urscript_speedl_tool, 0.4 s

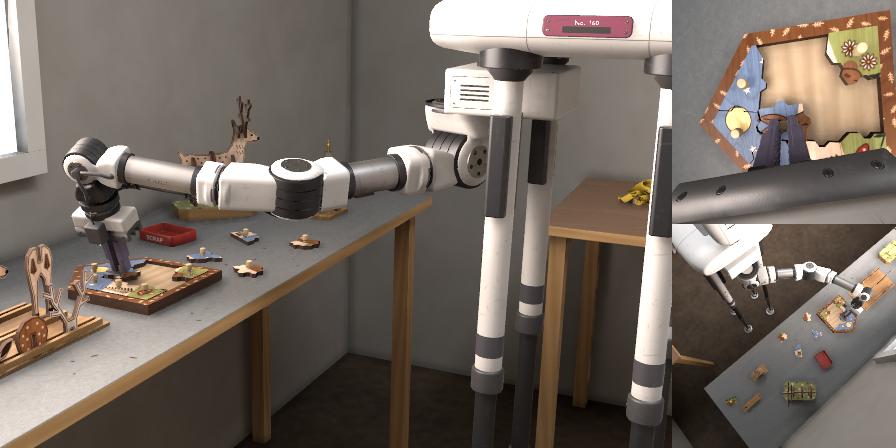R -398 488 1558, 13 94 33, 93 0 -36, 10. Base. Camera 1385, 0 25 97, 100 -1 0

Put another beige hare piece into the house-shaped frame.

speedl(in_tool([-0.011, -0.009, 0.010, 0.00, 0.00, 0.00]), a=5)
rq_move(255)
set_base([0.000, 0.000, 0.000])
